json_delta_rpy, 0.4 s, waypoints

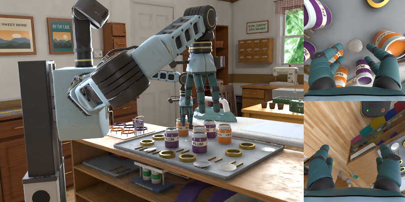R 368 -330 315, 0 0 -100, 0 100 0, 112, tips 19 -66 131, 19 66 131, -19 66 131, -19 -66 131. L 523 391 109, 0 0 -100, 15 99 0, 53, tips 19 35 131, 19 -35 131, -19 -35 131, -19 35 131. Base. Camera 112 -1116 445, 15 98 -14, 99 -16 -4

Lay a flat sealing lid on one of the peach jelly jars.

{"right": {"position": {"x": 0.0, "y": -0.3, "z": -0.3}, "rotation": {"roll": 0.0, "pitch": -0.1, "yaw": 0.0}, "thumb": {"thumb_x": 0.0, "thumb_y": 0.1, "thumb_z": 0.0}, "index": {"index_x": 0.0, "index_y": -0.1, "index_z": 0.0}, "middle": {"middle_x": 0.0, "middle_y": -0.1, "middle_z": 0.0}, "ring": {"ring_x": 0.0, "ring_y": 0.1, "ring_z": 0.0}}, "left": {"position": {"x": 11.4, "y": -0.4, "z": 1.0}, "rotation": {"roll": 0.2, "pitch": -0.2, "yaw": -30.6}, "thumb": {"thumb_x": 0.0, "thumb_y": -0.3, "thumb_z": -0.4}, "index": {"index_x": 0.0, "index_y": -0.3, "index_z": 0.6}, "middle": {"middle_x": 0.0, "middle_y": -0.3, "middle_z": 0.6}, "ring": {"ring_x": 0.0, "ring_y": 0.3, "ring_z": 0.6}}, "base": {"forward": 0.2, "left": -0.1, "turn_left": 0.0}}
